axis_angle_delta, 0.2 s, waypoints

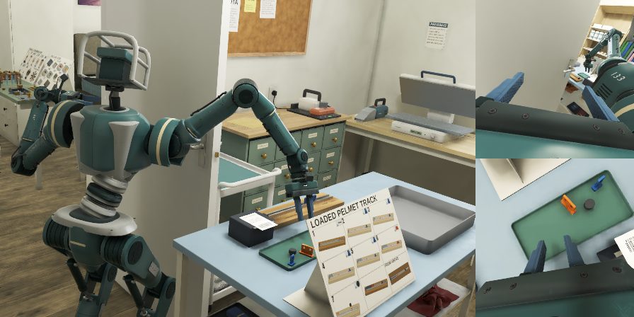R 143 -705 95, -31 -33 -89, -74 67 1, 34. L 273 268 337, 36 -93 -7, -93 -36 3, 110. Base. Camera -1401 -961 796, 90 31 -31, 35 -93 8

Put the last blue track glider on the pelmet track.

right position: -2.7 -0.2 -0.1; rotation: 0.03 -0.06 -1.00 9.4
left position: 0.0 0.0 0.0
base: 0.0 0.0 0.0
